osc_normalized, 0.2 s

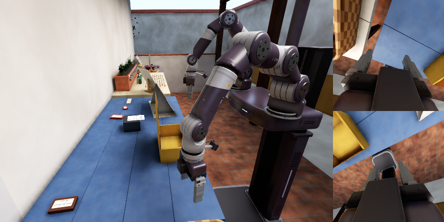R 359 -234 1017, 1 0 -100, -25 -97 0, 56. L 475 374 890, 0 0 -100, 25 -97 0, 89. Base. Camera 582 789 1344, -6 -92 -39, -100 7 -1

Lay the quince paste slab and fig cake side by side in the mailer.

[-0.009, -0.002, 0.000, 0.000, 0.000, 0.000, -0.19, -0.007, -0.001, 0.004, 0.000, 0.000, 0.000, -0.88, 0.035, 0.007, -0.007]
